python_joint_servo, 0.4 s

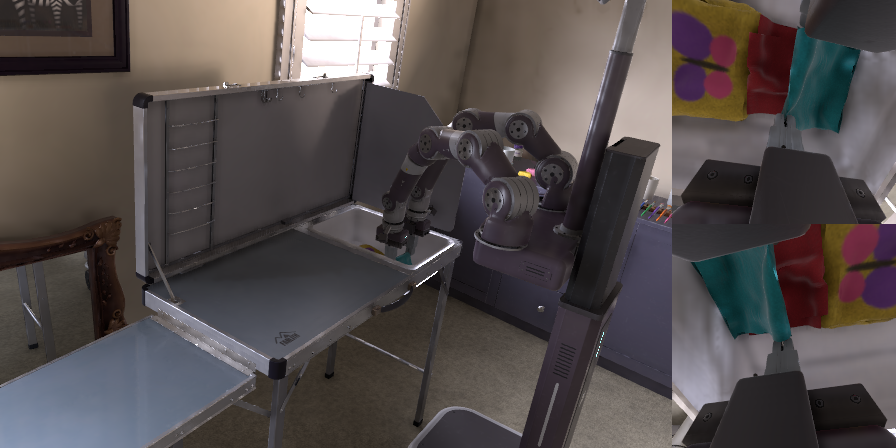R joints -4 50 36 75 2 19 -88, 461 -156 756, -1 1 -100, 100 0 -1, 1. L joints -25 57 31 65 18 25 -80, 467 -31 756, -1 -14 -99, -100 -1 1, 2. Torso joints 724. Base. Camera -345 1554 1580, 51 -77 -37, -81 -58 11
right.servo_j([-0.076, 0.869, 0.634, 1.311, 0.041, 0.331, -1.536])
right.gripper.move(0.001)
left.servo_j([-0.433, 1.002, 0.536, 1.127, 0.309, 0.445, -1.401])
left.gripper.move(0.002)
torso.move(0.724)
base.move(0.000, 0.000, 0.000)

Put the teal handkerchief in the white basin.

right.servo_j([-0.071, 1.014, 0.562, 1.160, 0.033, 0.404, -1.531])
right.gripper.move(0.002)
left.servo_j([-0.403, 1.160, 0.449, 0.974, 0.265, 0.524, -1.382])
left.gripper.move(0.000)
